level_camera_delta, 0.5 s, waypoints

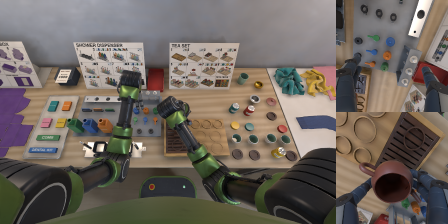R 63 772 353, 1 100 0, -81 1 -59, 70, tips 0 -44 145, 12 43 147, -12 43 147. L -160 726 485, 0 100 0, -14 0 99, 126, tips 0 75 145, 12 -74 146, -12 -74 146. Base. Head 0 62. Camera 1694, 0 88 47, 100 0 0

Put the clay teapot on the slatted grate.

R490513495499500501486t500525495i500477497m500479497 L501500500t500501500i500500500m500500500 E500500
